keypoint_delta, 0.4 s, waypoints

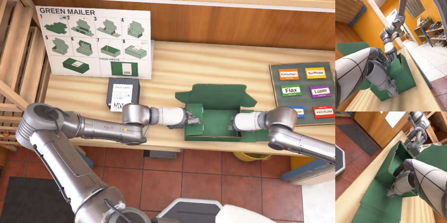R 274 1228 359, 1 98 19, -100 -1 7, 0, tips 19 44 121, 21 58 125, 7 49 68, -11 39 81. L 77 1180 354, 54 84 3, -84 54 -4, 28, tips 15 -20 122, 16 -82 123, 7 -47 80, -11 -43 71. Base. Camera 1246, 0 94 33, 100 1 0

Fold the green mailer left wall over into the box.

R501509501501500496501500496t501517491i500492497m500500500r499504508 L501501501494504500502499500t500500500i499499501m500500500r500500501 B500500500
